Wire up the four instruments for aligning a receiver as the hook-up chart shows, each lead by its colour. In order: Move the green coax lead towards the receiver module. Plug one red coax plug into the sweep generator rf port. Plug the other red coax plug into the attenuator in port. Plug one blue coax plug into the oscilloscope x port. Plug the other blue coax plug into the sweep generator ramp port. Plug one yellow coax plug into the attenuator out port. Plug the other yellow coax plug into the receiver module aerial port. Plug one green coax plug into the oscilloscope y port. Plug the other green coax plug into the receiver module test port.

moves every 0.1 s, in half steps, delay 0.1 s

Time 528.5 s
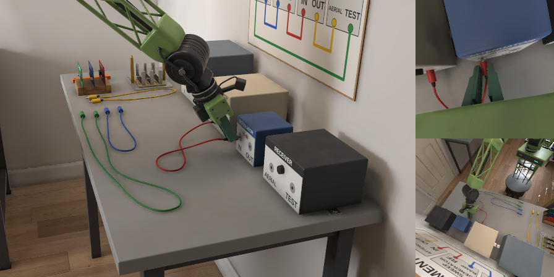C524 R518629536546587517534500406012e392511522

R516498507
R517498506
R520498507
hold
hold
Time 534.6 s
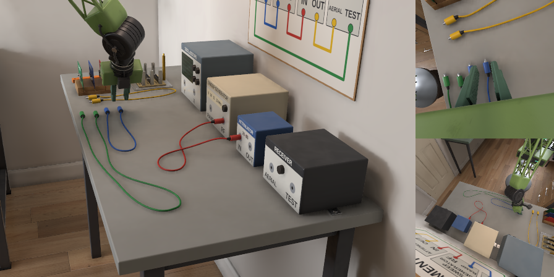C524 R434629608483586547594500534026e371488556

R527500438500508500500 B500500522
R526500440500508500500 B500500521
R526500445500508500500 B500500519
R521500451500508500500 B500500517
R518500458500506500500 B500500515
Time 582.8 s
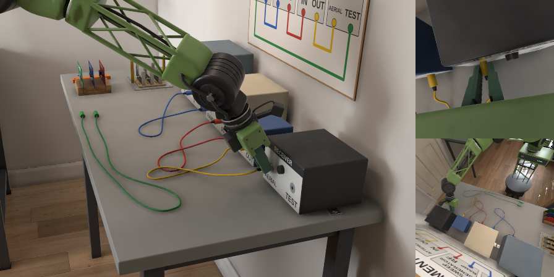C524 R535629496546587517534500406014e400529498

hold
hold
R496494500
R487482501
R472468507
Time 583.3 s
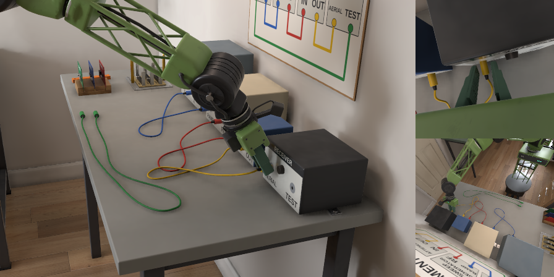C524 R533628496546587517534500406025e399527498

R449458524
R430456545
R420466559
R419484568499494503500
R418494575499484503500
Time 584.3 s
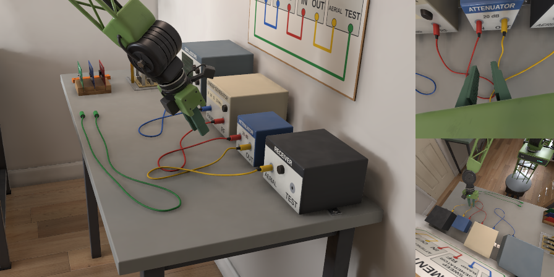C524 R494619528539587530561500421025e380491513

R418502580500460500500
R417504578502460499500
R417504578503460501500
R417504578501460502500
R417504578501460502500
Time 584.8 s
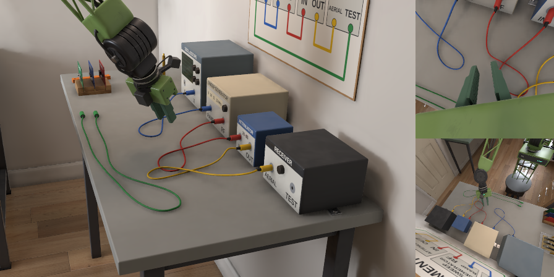C524 R470620551525587542587500450025e373483521

R417502578501460502500
R418504575501460502500
R416504576500460500500
R416504576500460500500
R417504578501460502500
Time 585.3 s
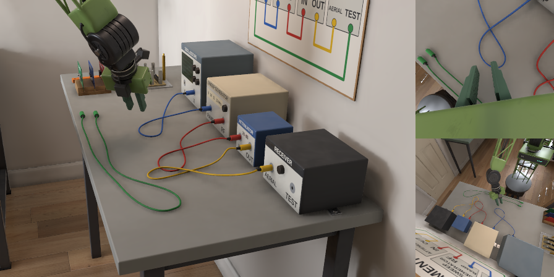C524 R450621570510587548598499481025e368478532

R418504575501460502500
R418508575501460502500
R418510575500462500500
R421518572501464502500
R428522563501466502500
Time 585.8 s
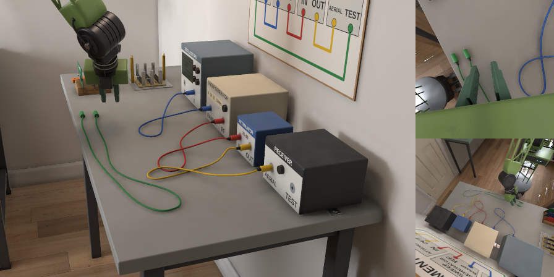C524 R428623590492587549599500516025e365476545

R441526551501472502500
R456524537500480500500
R473520524500488500500
R485514512
R493506505
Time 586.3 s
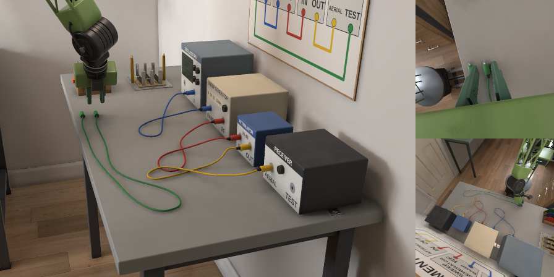C524 R418629599484587547595500532025e365478552

hold
R500500500
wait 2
R501508497502498499496
R502516495
R503528492500496500500
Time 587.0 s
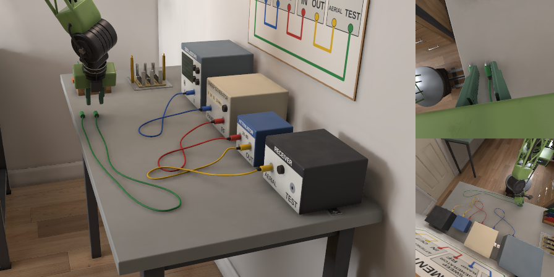C524 R417631599484587547595500532021e366480552

R503532492500496500500
R502534495
R501526497502498499500
R500516500
R502508499500500500500
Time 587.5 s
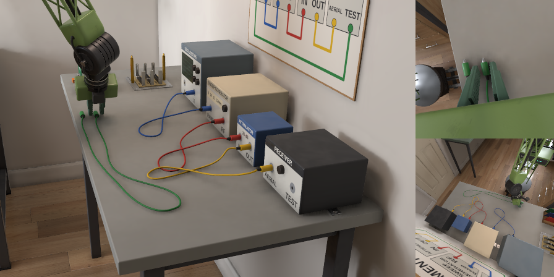C524 R418638598483586547594499535021e370485552

R500504500
hold
R500500500500500500478
hold
hold
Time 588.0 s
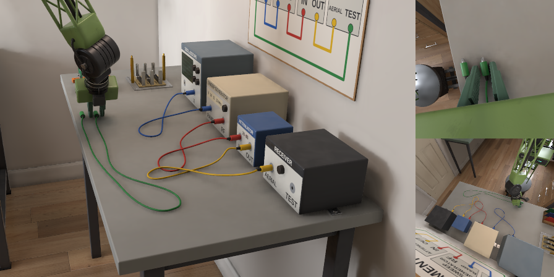C524 R418639598483586547594500535014e371485552

hold
hold
hold
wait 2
R503486501500502500500
R506470504500508500500
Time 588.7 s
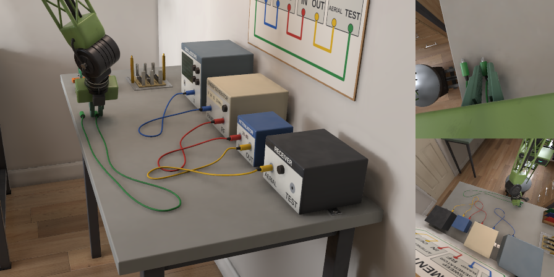C524 R418638598483586547594500534012e370485552

R511454511500520500500
R517448517500530500500
R527450524500536500500
R534456532500538500500
R540468540500538500500
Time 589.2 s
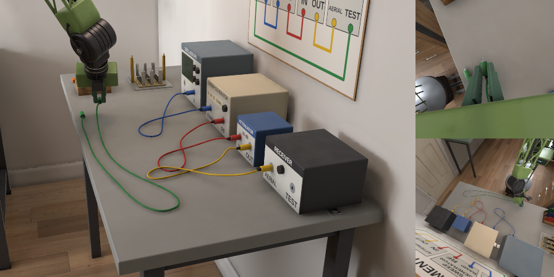C524 R423626602494586550599500511012e362476553

R542478546500538500500
R543488550500538500500
R543494550500538500500
R543498550500538500500
R545502549499538498500
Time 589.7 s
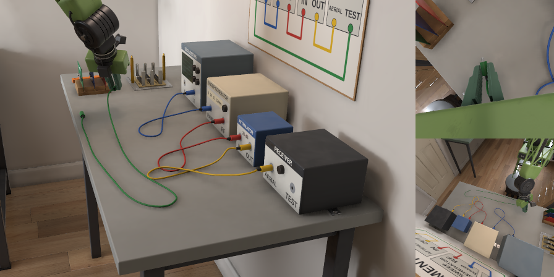C524 R434622614511587549597501476012e360476561

R545504549499536498500
R545506549500538500500
R544506547500538500500
R546506546499538498500
R544506541499534498500
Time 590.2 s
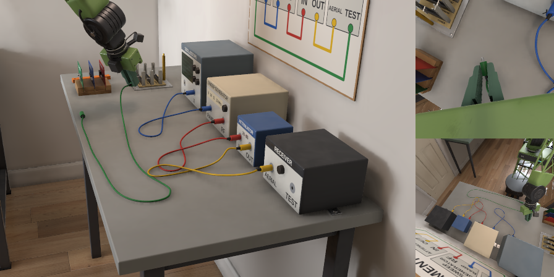C524 R446624627527587541583501445012e360481572

R541508538500532500500
R537506533502528499500
R532504526502524499500
R529504519500522500500
R528506521500520500500
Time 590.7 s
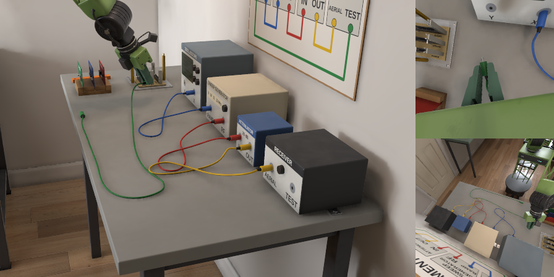C524 R457625636537587533565501424012e362487579

R525506520499520498500
R526504518499520498500
R526506516500520500500
R528508517500520500500
R529508519500520500500
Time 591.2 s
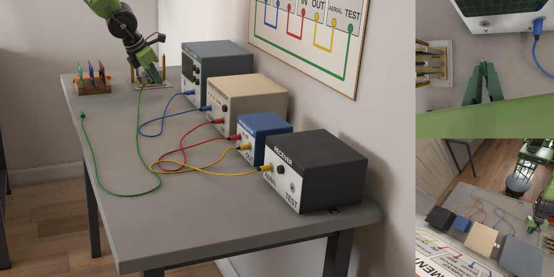C524 R463627640542587526552500414012e363492585

R533508519500522500500
R534510517500522500500
R531510514500518500500
R526504511500512500500
R518504508500506500500
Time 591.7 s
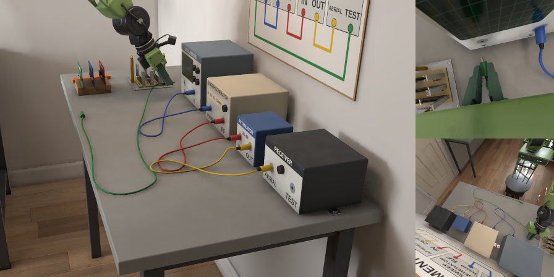C524 R472629645546587518536500407012e366499590

R509504505
R503500503
hold
hold
hold
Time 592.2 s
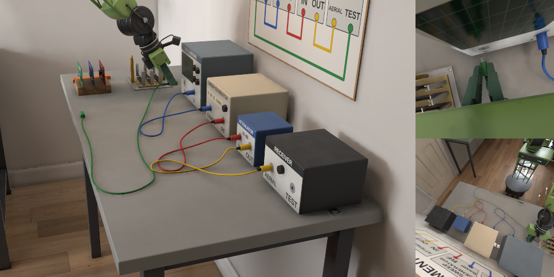C524 R474629646546587517535500406012e367501590

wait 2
R502500499
R506500498
R509500496
R510498498
R510498498
R510498498
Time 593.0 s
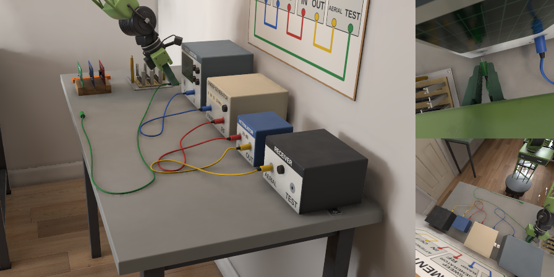C524 R476629645546587517535500406012e368502590

R511500500
R512500502
R510500505
R510500505
R512502504
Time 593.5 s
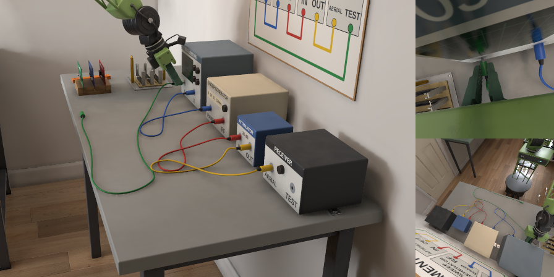C524 R478629646546587517535500406012e369504590

R512500504
R515502505
R516502507
R515502505
R512500504
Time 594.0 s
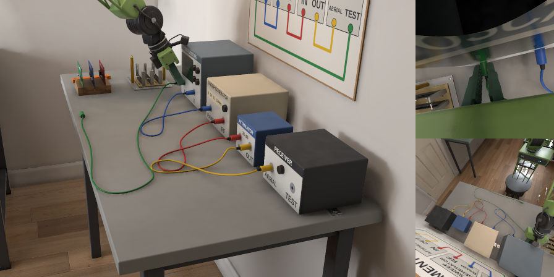C524 R480629646545588517535500406012e370505590

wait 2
R507500502
R503500501
R500500500501502497500
R497500499
R497500497
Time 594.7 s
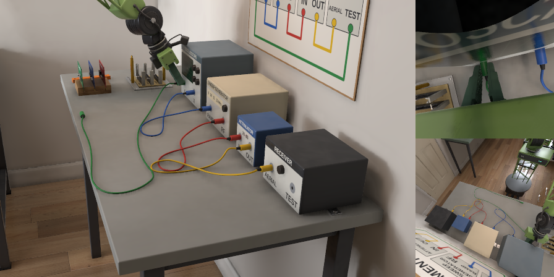C524 R480629646546587517534500406012e370505590

hold
hold
R500500500500500500500
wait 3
R500500500500500500513
hold
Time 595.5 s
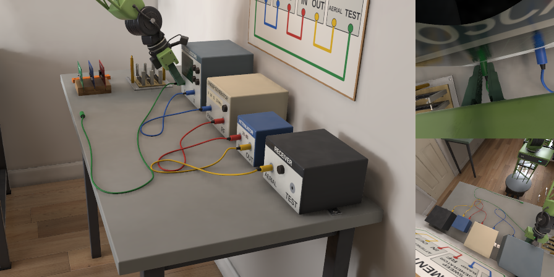C524 R480629646547587517534500406017e370505590

hold
hold
R495494498
R487482494
R479470491498496501500
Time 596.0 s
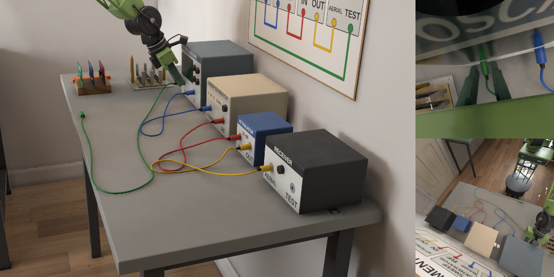C524 R479628646547587517534500406025e369503590

R470464484498484501500
R465462477500474500500
R462470474500472500500
R463484476500474500500
R463494476501476502500
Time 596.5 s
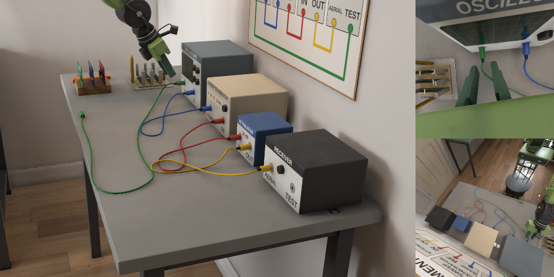C524 R469620640542587527554500416025e364491583

R464494473501476502500
R464498473500474500500
R464498473500474500500
R461498472500474500500
R459502471500472500500
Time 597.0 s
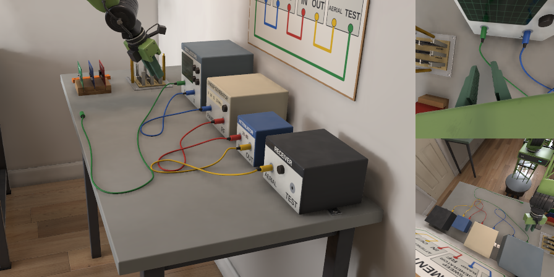C524 R459619633535587536572500430025e361484575

R455504468500470500500
R449502464500468500500
R445504459498464501500
R442504456499460503500
R440504457501460502500
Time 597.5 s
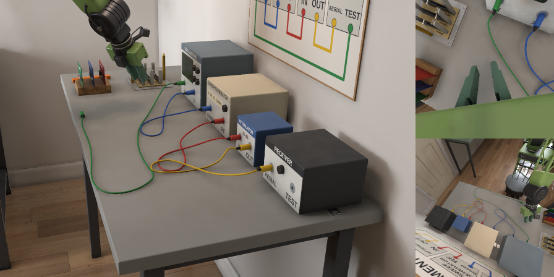C524 R444620622522587545590500457025e360479567

R440504457500460500500
R442506456500460500500
R442506456500462500500
R439506455498462501500
R439508455498460501500
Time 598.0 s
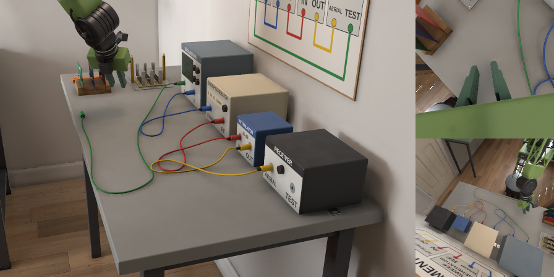C524 R430621612507587549599499487025e359474558

R442512456501460502500
R442514456501462502500
R443516458498462501500
R446520461498464501500
R456522464501468502500
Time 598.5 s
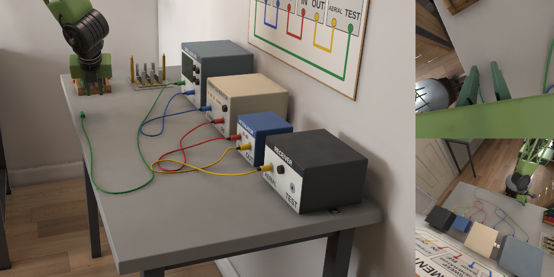C524 R415625601490587548598499522025e360473552

R464522473501476502500
R473520481500484500500
R482514488
R490508491
hold
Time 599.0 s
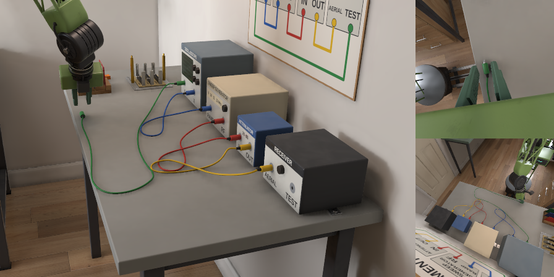C524 R408629596484587547594499534025e362475551

hold
R500500500
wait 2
R497500508498498501500 B500500497
R491500521500496500500 B500500493
R485500534500494500500 B500500488
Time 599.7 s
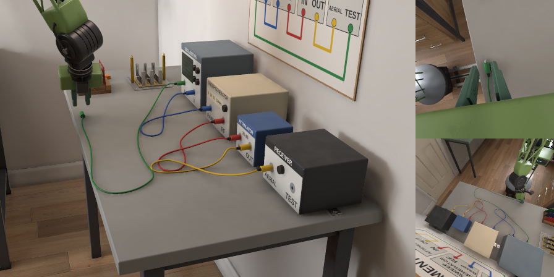C524 R408629596483587547594499534025e362475551

R481500540500494500500 B500500484
R480500542500494500500 B500500483
R480500538500494500500 B500500484
R486500531 B500500487
R492500518500498500500 B500500492
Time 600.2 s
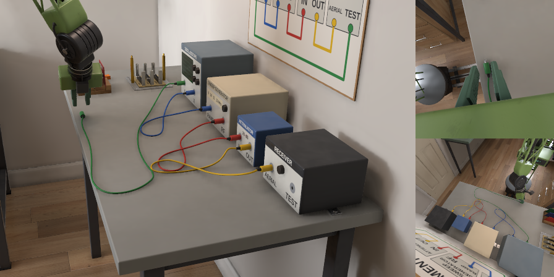C524 R408629596484587547594500533025e362475551

hold
hold
hold
hold
R500508500500500500496
R500518500
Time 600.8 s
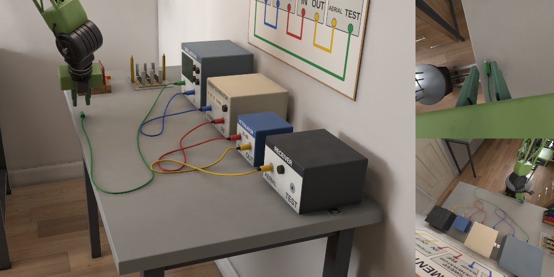C524 R408631596484587547594500534021e362475551

R500528500
R500534500501500502500
R502532499
R502526499
R500514500
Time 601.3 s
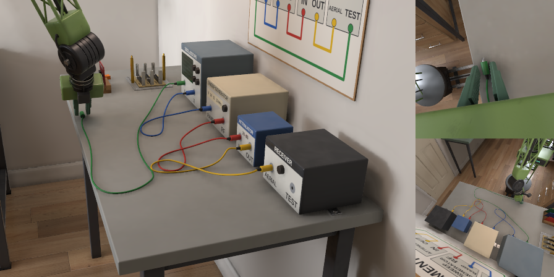C524 R408637596483587547594500534021e367481552

R500510500
hold
hold
R500500500500500500478
hold
hold
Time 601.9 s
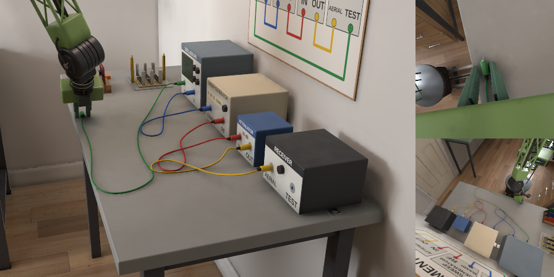C524 R408639596483587547594500534018e367481552

hold
hold
hold
hold
hold
R507484502
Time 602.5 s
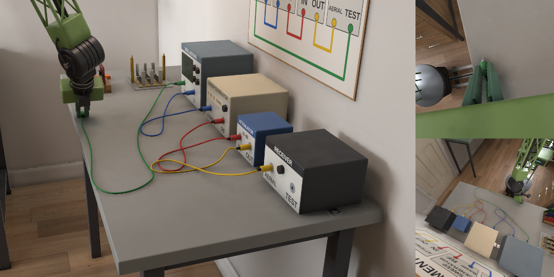C524 R408639596483587547594500534012e367481552

R518466502500504500500
R540446504500512500500
R564434505500518500500
R578428506500522500500
R584430506499524498500
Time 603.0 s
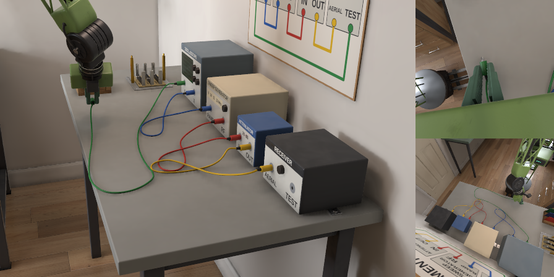C524 R423623597489587549598501520012e363476549

R587430507501524497500
R588428504502524499500
R587432498500522500500
R588436489500522500500
R589446474499524498500
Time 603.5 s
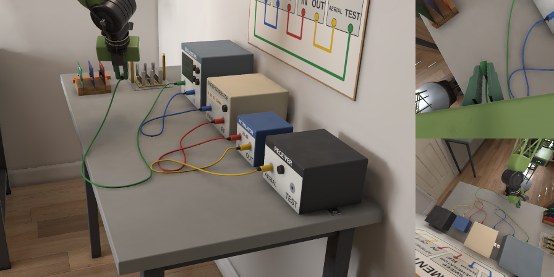C524 R444606596499587549600501502012e361473545

R586454455501524497500
R578468435502524499500
R571480418500524500500
R563492409500524500500
R555498405499524498500
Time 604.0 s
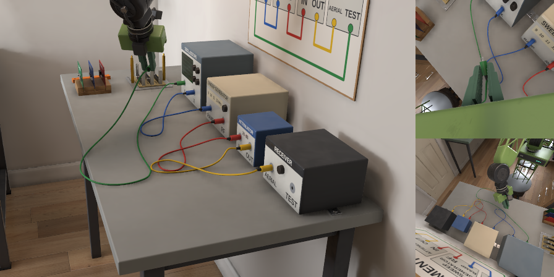C524 R465599576511587549597500477012e365475534

R552502402499524498500
R550502403500522500500
R552502402500522500500
R552502402500524500500
R549504401500524500500
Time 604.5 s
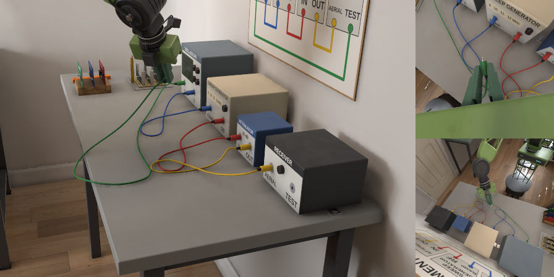C524 R477599552520587546591501459012e370478520

R551504400497524499500
R551502400497524499500
R552500402499524498500
R551504400500524500500
R551504400500522500500
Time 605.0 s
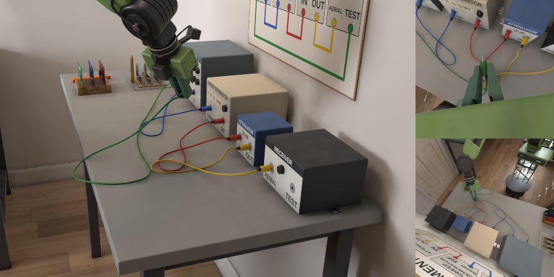C524 R491600525529587540580500440012e374484507

R551502400500522500500
R551502400499524498500
R552508402499524498500
R552512404500524500500
R557526409500524500500
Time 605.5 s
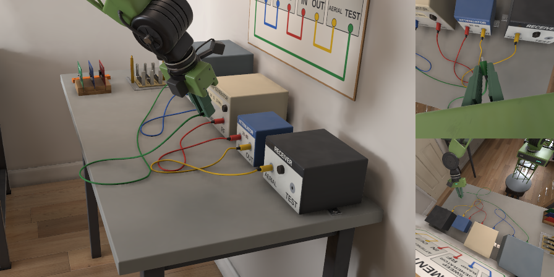C524 R504601499537587533566501425012e380493494

R561536414497524499500
R562548424497524499500
R562560435500524500500
R563572443500524500500
R565576453499522498500
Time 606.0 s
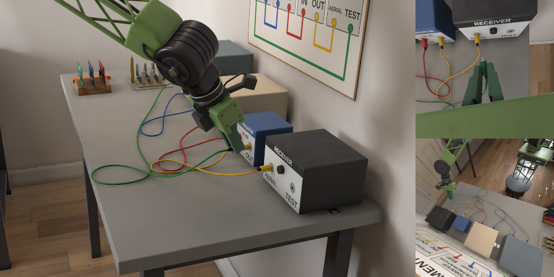C524 R521615479542587524548501412012e390513486

R562570467499522498500
R558558477499518498500
R549542489499512498500
R539528495499508498500
R524514501
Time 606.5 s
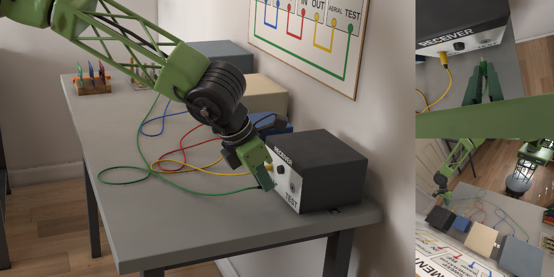C524 R535629473546587517535500406012e399533484

R513506501
hold
hold
hold
R503500501
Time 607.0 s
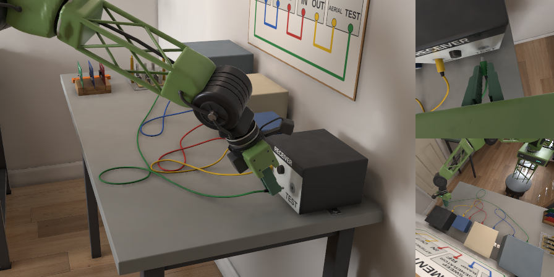C524 R536630473546587517535500406012e400536484

R506500500
R510500498501502502500
R511498496
R510500498
R508500499
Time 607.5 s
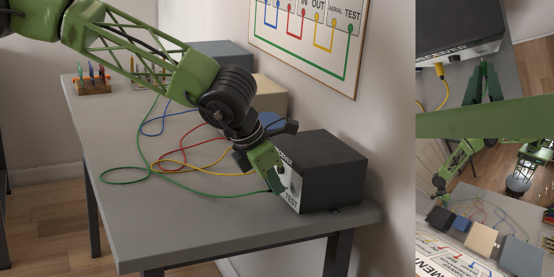C524 R539629473546587517534500406012e401540484

R509500501
R512498502
R512500504
R510502505
R512502504
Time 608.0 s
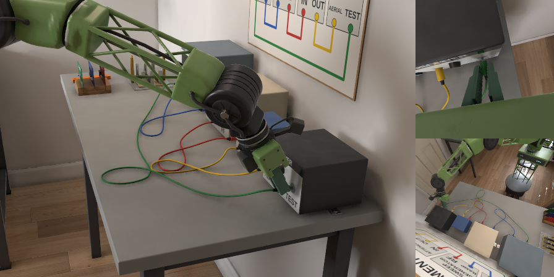C524 R541629473546587517534500406012e403543484

R515502505
R515502505
R517502506
R519502505
R517502506
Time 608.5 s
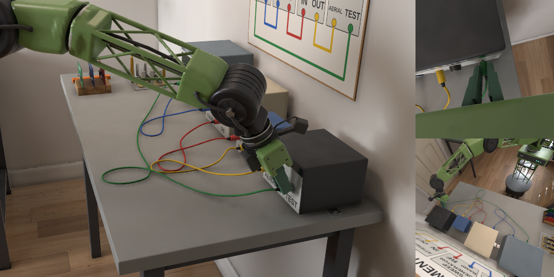C524 R543629474544588517534501406012e404548485

hold
hold
R507500502
R504500500
R500500500
R498500501
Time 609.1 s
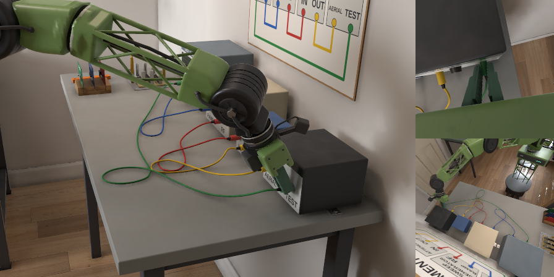C524 R543629474545588517534500406012e404546485

hold
R498500501
hold
hold
R498500501500500500514
hold
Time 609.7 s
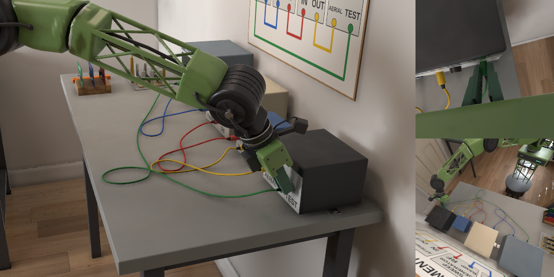C524 R543629474546587516534500406014e403545485

hold
hold
R496492500
R490478497
R480454493499500503500
